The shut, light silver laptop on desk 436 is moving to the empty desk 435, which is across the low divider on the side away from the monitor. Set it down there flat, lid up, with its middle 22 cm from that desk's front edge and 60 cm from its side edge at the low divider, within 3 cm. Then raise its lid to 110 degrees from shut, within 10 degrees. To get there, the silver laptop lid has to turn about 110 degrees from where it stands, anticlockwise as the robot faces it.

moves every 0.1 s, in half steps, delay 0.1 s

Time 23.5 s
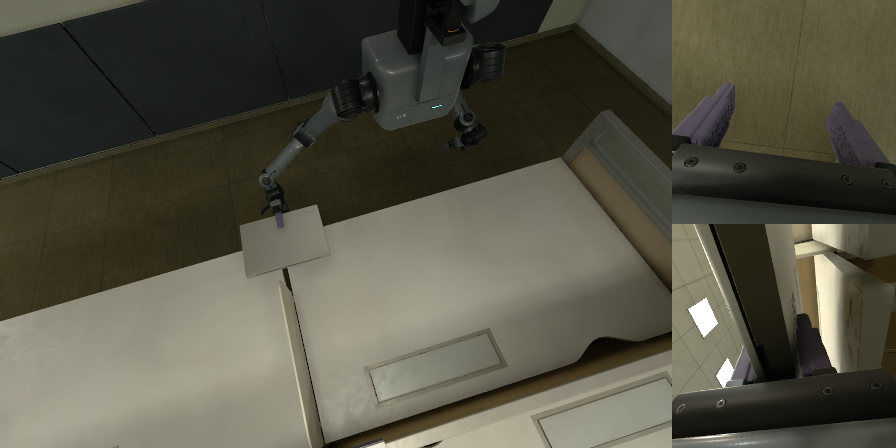C562 R411794400525490404503599490028e439744488 L620812519487585551597500526094e586725561

B500570499
B501568500
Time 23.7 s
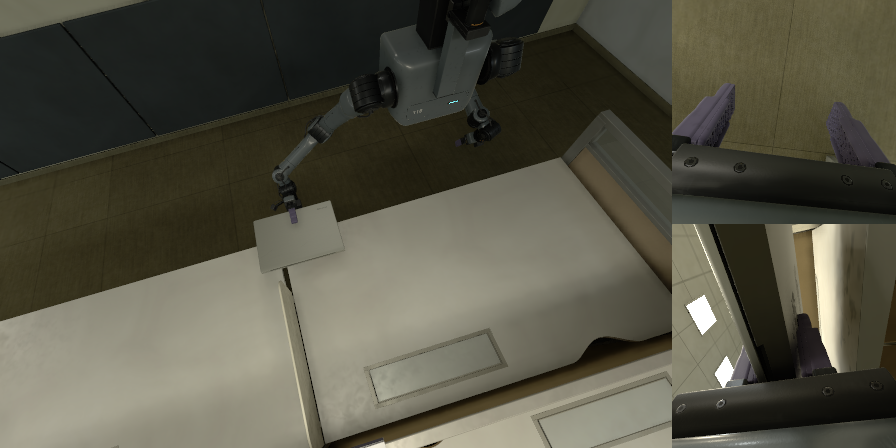C562 R426794404525490404503599490028e455744492 L635812523487585551597500526094e601725565

B501566500
B500564499
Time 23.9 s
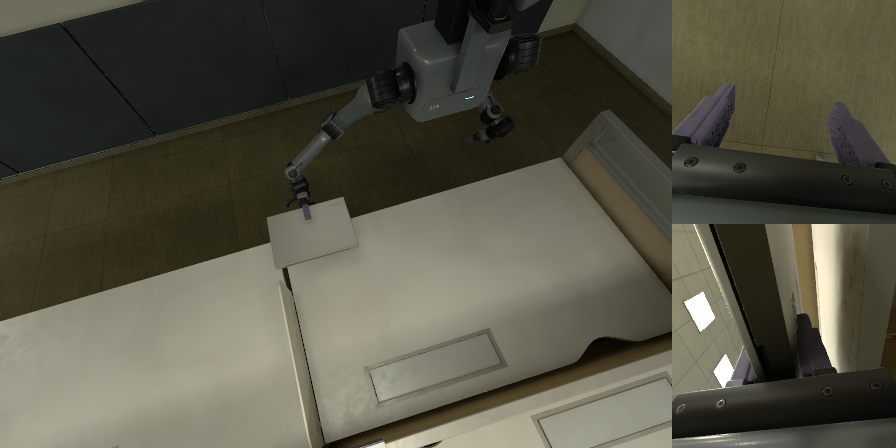C562 R437795407525490404503599490028e469744496 L646812526487585551597500526094e616725569

R495486496 B500562499
B500560499
